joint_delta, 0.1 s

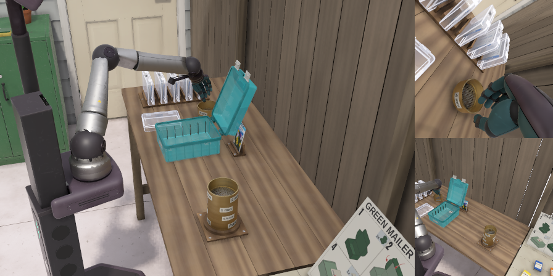R joints -53 54 -60 76 -95 -51 81, 670 258 121, 33 -17 -93, 40 91 -2, 20, tips 15 29 124, 21 64 126, 4 64 125, -13 64 121, -28 67 109. Torso joints 645. Base. Camera -308 -1398 1117, 44 72 -53, 86 -51 0

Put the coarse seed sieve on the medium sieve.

R547589525333504506575500t500500500i500500500r500500500l500500500 B500500500
